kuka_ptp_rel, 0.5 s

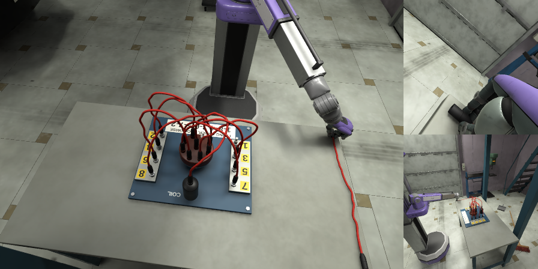R joints -28 73 226 -137 60 100, 628 445 4, -1 7 -100, -1 100 7, 8, tips 15 31 122, 21 56 121, 7 53 123, -8 28 66, -17 31 57. Torso joints 715. Base. Camera 1277 -67 823, -57 -5 -82, -12 99 2

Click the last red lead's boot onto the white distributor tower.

GRIP(26.8)
SET_thumb({thumb_x -3.8, thumb_y -37.5, thumb_z 15.6})
SET_index({index_x 4.2, index_y 27.3, index_z 7.7})
SET_middle({middle_x 2.1, middle_y 31.3, middle_z 8.5})
SET_ring({ring_x -0.8, ring_y 1.5, ring_z 10.6})
SET_little({little_x -2.0, little_y 1.3, little_z 9.0})
